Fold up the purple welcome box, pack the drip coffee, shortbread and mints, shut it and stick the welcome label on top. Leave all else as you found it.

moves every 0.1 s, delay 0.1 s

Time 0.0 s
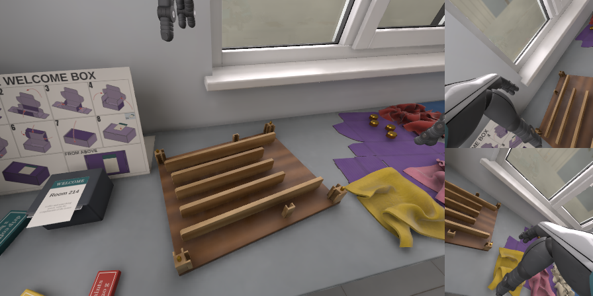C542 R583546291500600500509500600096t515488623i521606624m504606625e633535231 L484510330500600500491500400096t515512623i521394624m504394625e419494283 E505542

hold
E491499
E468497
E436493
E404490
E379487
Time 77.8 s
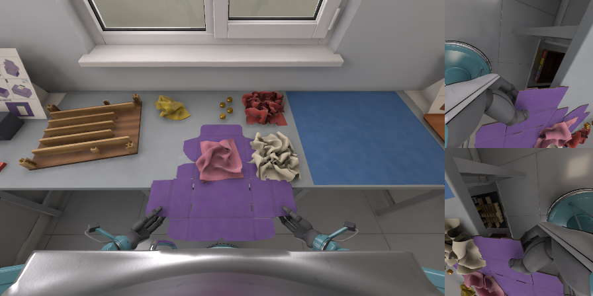C557 R554661290438500579500600500013t515533624i521562625m504560625e621581230 L445661289561500579500400500012t515466624i521439625m504440625e378580234 E500556

Rt500504500i500497500m500495500 Lt500496500i500504500m500505500
Rt500504500i500497500m500495500 Lt500496500i500504500m500505500
Rt500504500i500496500m500494499 Lt500496500i500504500m500505500
Rt500504500m500495499 Lt500496500i500504500m500505500
Rt500504500i500496500m500499500 Lt499500500i500505500m500501500
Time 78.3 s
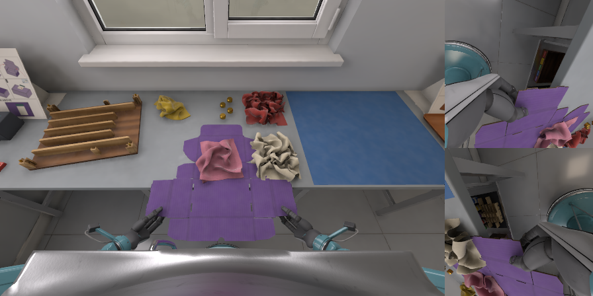C557 R554661290438500579500600500003t515537625i521558625m504553626e621581230 L445661289561500579500400500001t516462625i521445625m504446626e378580234 E500556

Rt500499500i500496501 Li500505500
Lt500490497i500504498m500504498
Ri500495500 Lt502477491i499510495m500508496
Rt501510497i500495497m501496498 Lt504466483i499517490m501512494
Rt502523492i499488494m501492496 Lt505466482i499520489m501512493
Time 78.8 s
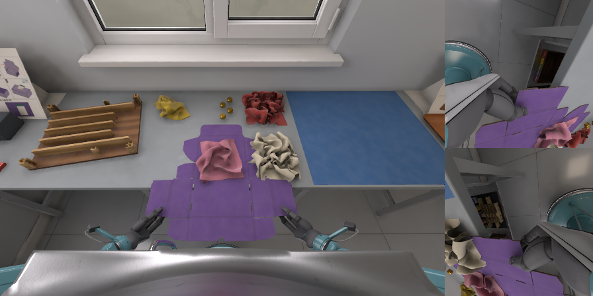C557 R554661290438500579500600500002t515536625i521553626m504553626e621581230 L445661289561500579500400500000t515460624i521447625m504447625e378580234 E500556

Rt504534484i499482490m501488494
Rt504533483i499480489m501487493 Lt505468483m501513493
L500500500501500500500i500519490
R500500499501500500500 L500500500502500500500
R500500500502500500500
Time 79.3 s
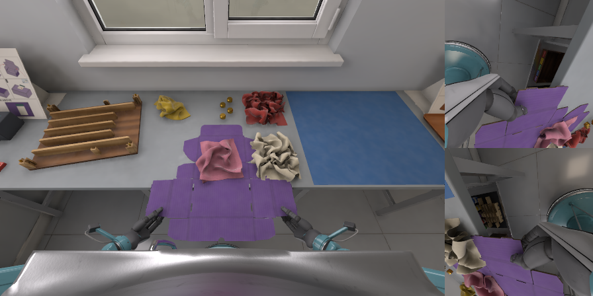C557 R554661289438499579500600501000t516541624i520552624m508552625e621581230 L445661289562499579500400499000t516459624i521448625m506447625e378580234 E500556

Rm497487493
hold
hold
B499500500
B493500500
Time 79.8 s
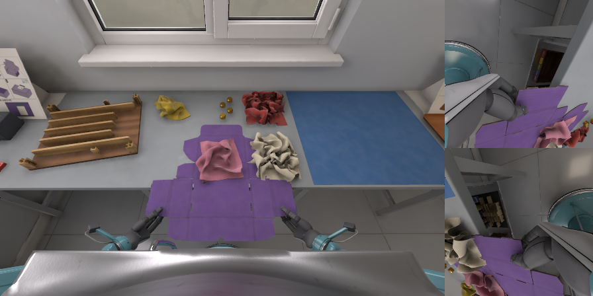C557 R554661289438499579500600502000t515541624i520552625m506553625e621581230 L445661289562499579500400499000t516459624i522448625m506447625e378580234 E500556

B482500500
B470500500
B459500500
B450500500
B444500500
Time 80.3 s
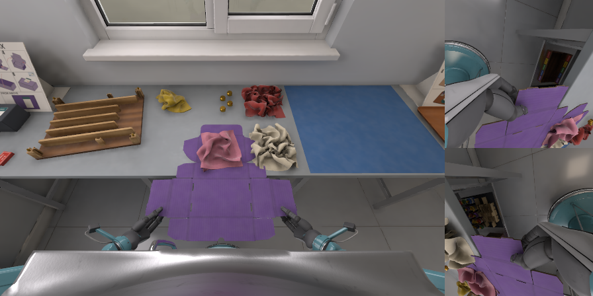C557 R554661289438499579500600502000t515541624i520552625m506553625e621581233 L445661289562499579500400499000t516459624i522448625m506447625e378580236 E500556

B440500500
B438500500
Rt505531484m499486492 B438500501
B441500501
B445500500
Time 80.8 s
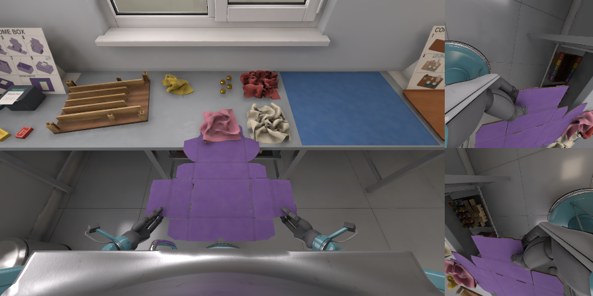C557 R554661290438498579500600502000t515541624i520552624m502552625e621581230 L445661289562499579500400498000t516459624i522448625m506447625e378580234 E500556

Rt506532483m503489494 B452500500
R500500500 B461500500
B472500500
L500501501 B483500500
hold
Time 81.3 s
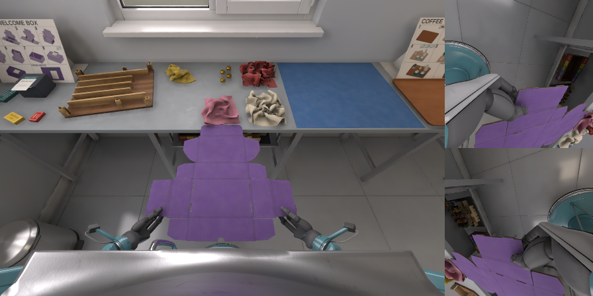C557 R554661290438498579500600502000t515541624i520553625m502552625e621581232 L445661289562499579500400498000t516459624i522448625m506447625e378580235 E500556

hold
hold
Lt505468483
hold
hold
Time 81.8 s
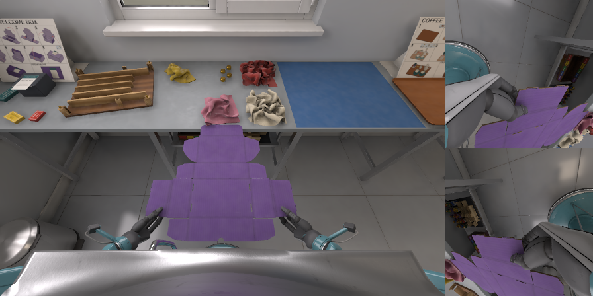C557 R554661289438498579500600502000t515541624i520553625m502552625e621581230 L445661289562499579500400499000t517459624i522448625m506447625e378580234 E500556

hold
R500501500502500500500t504531483i500481490m503488493 L499500500503500500500
R500501500505500500500 L499501500505500500500
R500501500506500500500 L499502500506500500500
R500501500505500500500m497485491 L498501501506499500500
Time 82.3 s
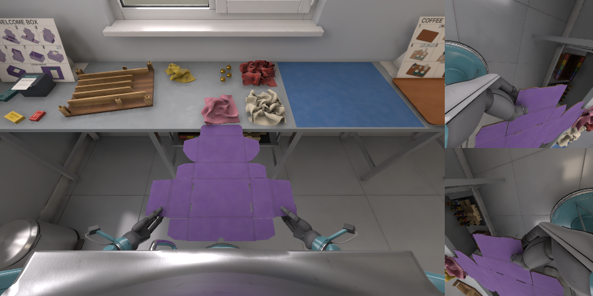C557 R554661290438494578500600507000t516541624i520552624m508552625e620583230 L445661289562494578500400493000t517459624i522448625m506448625e379582233 E500556

R500501500503500500500 L498500500
hold
Rm498486492
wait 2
B491500500
B477500500
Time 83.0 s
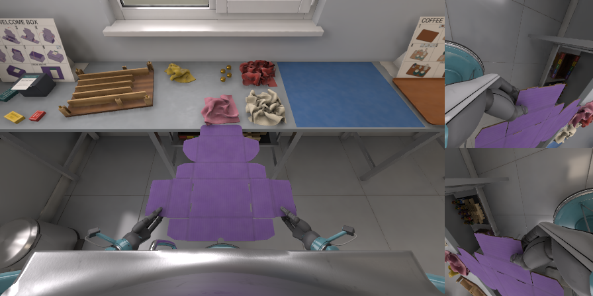C557 R554662290438492578500600510000t516540624i520552624m507552625e619584230 L445661289561492579500401490000t517459624i522448625m506448625e380583233 E500556

L499499498501500500500 B468500500
B471500500
Rt504532483m498485491 B484500500
hold
Rm499486492
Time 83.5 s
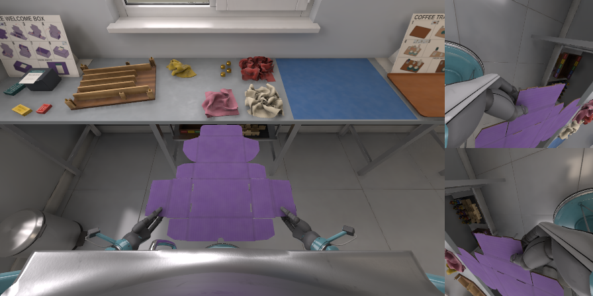C556 R554661290438492578500599510000t516540624i520552624m507552625e619584231 L445661290561491578500401489000t517459624i522448625m506448625e380583234 E500556

Rt505532483m501489494
Rm502491495
hold
Rm501489493
hold
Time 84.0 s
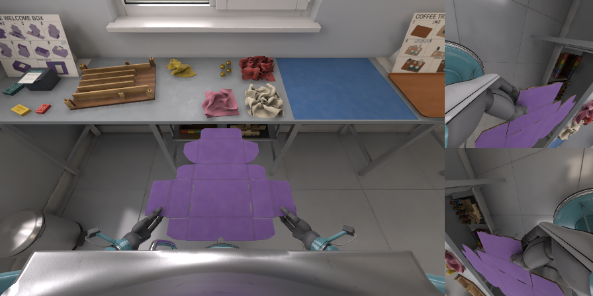C557 R554662290438492578500600510000t516541624i519553624m505551625e619584229 L445661289561492579500401490000t517460624i522447625m506448625e380583233 E500556

Rt504532483m499487492
Ri499482491m497484491
hold
R500500500m498486492 L500500500 B497500500
Ri497484492m500489494 B487500500
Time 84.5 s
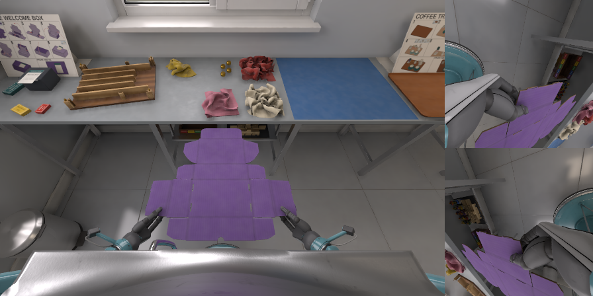C557 R554662289438492578500600510000t517540624i522552625m505551624e619584230 L445661289561492579500401490000t517460624i522447625m506448625e380583233 E500556

B475500500
Ri496486494m501490495 B469500500
Rt501534482i493489495m502493497 Lt504467482i497518490 B475500500
hold
Ri495483492m501489494
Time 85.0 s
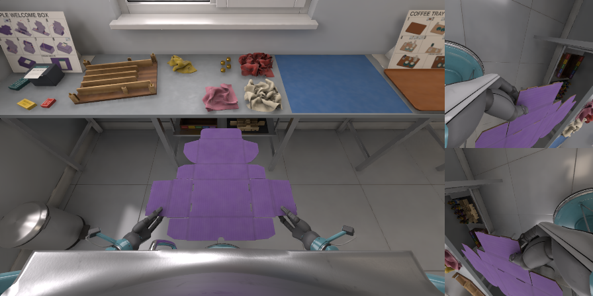C556 R553661290438492578500599510000t518540624i524553625m504551625e619584231 L445661290561491579500401489000t517460624i522447625m506448625e380583234 E500556

Rt502531483i497480490m502490494
hold
Ri494483492m499487492
Rm500488493
Ri496482491
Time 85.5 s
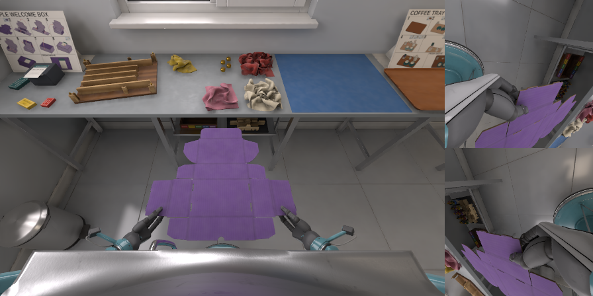C557 R553662290438492578500600510000t518541624i523554625m507551625e619584230 L445661289561492579500401489000t518459624i523447624m506448625e380583233 E500556

Ri497481490m497486491
hold
Ri499480490m498486492
R500500500i498481491m499488493 L500500500
Rt501532483i497482491m499489494
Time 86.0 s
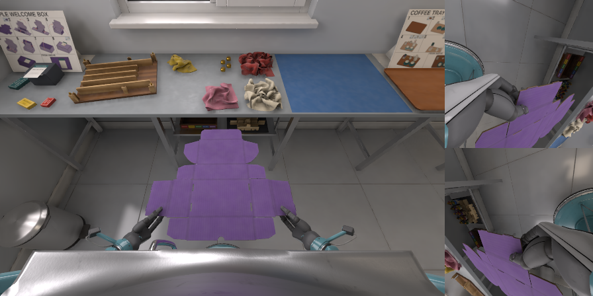C557 R553662290438492578500600510000t518541624i522553625m505551624e619584230 L445661289561492579500401490000t518459624i523447624m506448625e380583233 E500556

R500492500501500500500t501532483i498481491m502493497 L500492500
R500483500502500500500 L500483500502500500500
R501476500502500500500 L499476500503500500500
R501472500503500500500t500531483m502491495 L499473500503500500500
R501472501503500500500 L499473500
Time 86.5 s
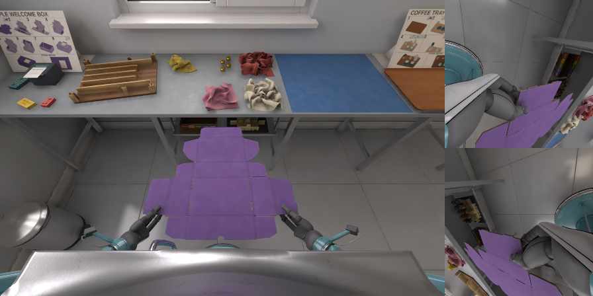C557 R553655290438491578500599512000t518541624i521554625m504551625e622580229 L445655289561490578500401488000t518459624i523447624m506449625e377579232 E500556

R502476501503500501500 L498476500502500500500
R502484501 L498484500502500500500
Ri498480490m501490494
R501499500501500500500
hold
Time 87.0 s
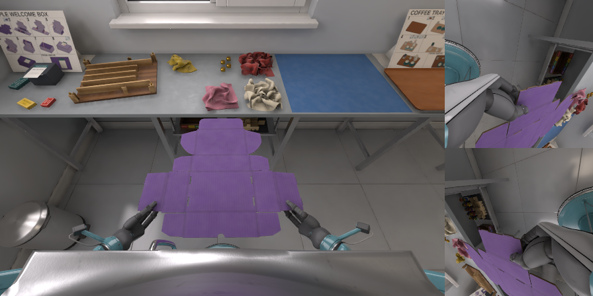C557 R554645290438488577500599515000t518541624i521554625m506551624e625574228 L445645289562488578500401485000t518459624i523447624m506449625e374573232 E500556

Rt499531483m499488493
B501498500
B504494500
Rm500490495 B507489500
B509485500
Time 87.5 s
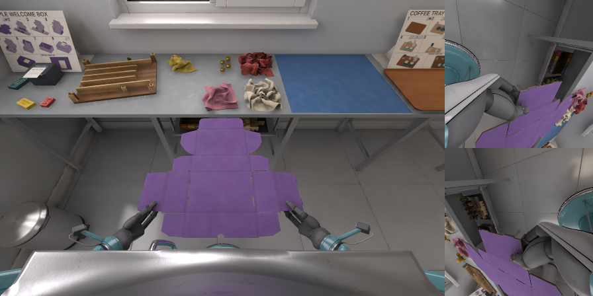C557 R554645290438488577500599516000t517541624i521554625m504551624e626575229 L445645289562488578500401485000t518459624i523447624m506449625e375573232 E500556

B512480500
Rm502492496 B515475500
B518471500
B520467500
Li496518491 B522464500
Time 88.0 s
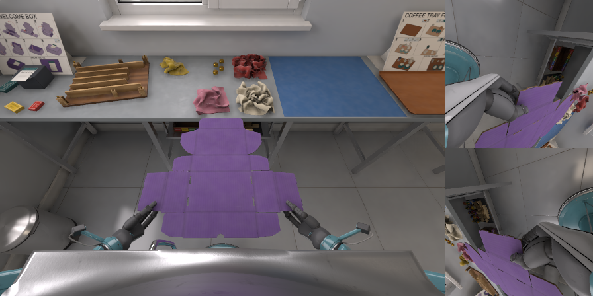C557 R554645290438488577500599515000t516541624i521554625m503551625e627574230 L445645289562488578500401485000t518459624i523447624m506448625e376573233 E500556

Rt500531483m502490495 B525460500
B527456500
B529453500
Rt499531483m500489494 B531450500
B532448500
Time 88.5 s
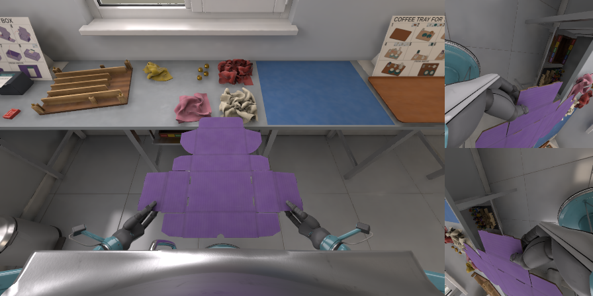C557 R553645290438488577500599515000t517541624i521554625m506551625e628574230 L445645289562488578500401485000t518459624i524447624m506448625e377573233 E500556

B533445500
B534443500
B536442500
B537441500
B537440500
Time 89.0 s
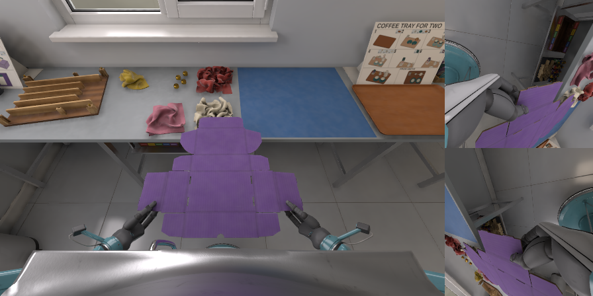C557 R553645290438488577500599515000t517541624i521554625m506551625e629574231 L445645289562488578500401485000t518459624i524447624m506448625e377573234 E500556

B537439500
R502500500 B537439500
B537440500
B537440500
B536441500
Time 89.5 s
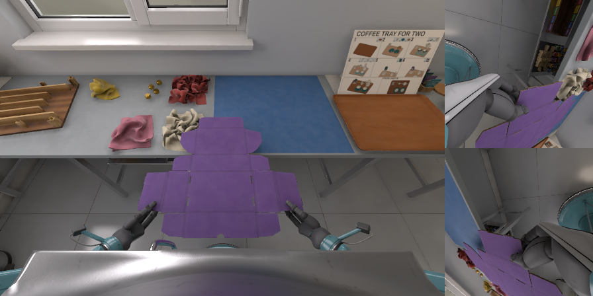C557 R553645290438488577500599515000t517541624i521554625m506551625e629574230 L445645289562488578500401485000t518459624i524447624m506448625e377573234 E500556

B535442500
B534444500
B533446500
B532449500
B530452500
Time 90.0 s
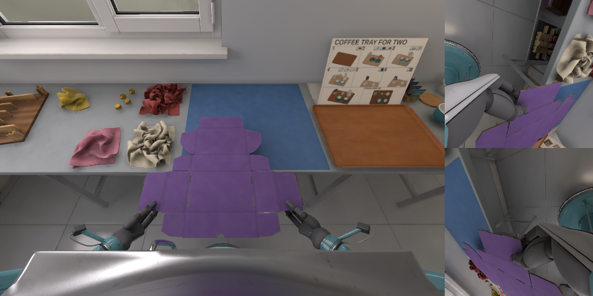C557 R553645290438488577500599515000t517541624i521554625m506551625e625574228 L445645289562488578500401485000t518459624i524447624m506448625e374573232 E500556

B528454500
B526457500
B524461500
B521465500
B519469500
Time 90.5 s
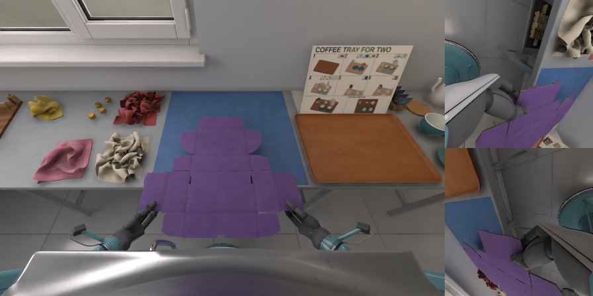C557 R553645290438488577500599515000t517541624i521554625m506551625e625574228 L445645289562488578500401485000t518459624i524447624m506448625e373573231 E500556

B516473500
B514478500
B511482500
B508486500
B505491500
